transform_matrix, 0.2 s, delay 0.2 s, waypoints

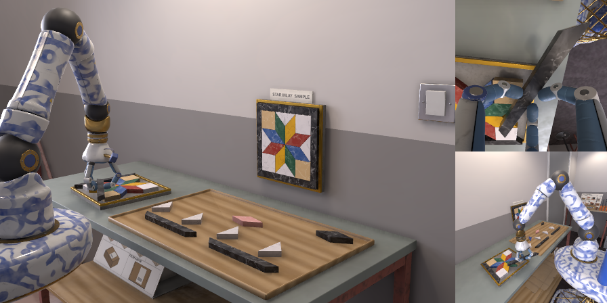R 380 234 55, -6 2 -100, -88 48 7, 24, tips 0 -22 132, 15 11 130, -15 11 131. Base. Camera -325 -1110 491, 67 71 -22, 73 -69 -2
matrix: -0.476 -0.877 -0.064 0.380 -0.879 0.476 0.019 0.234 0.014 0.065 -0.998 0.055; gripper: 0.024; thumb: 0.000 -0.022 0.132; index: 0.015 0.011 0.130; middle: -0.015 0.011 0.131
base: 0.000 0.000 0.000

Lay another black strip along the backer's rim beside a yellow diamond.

matrix: -0.122 -0.989 -0.078 0.383 -0.992 0.122 0.006 0.317 0.004 0.078 -0.997 0.048; gripper: 0.009; thumb: 0.000 -0.017 0.128; index: 0.013 0.007 0.128; middle: -0.012 0.007 0.128
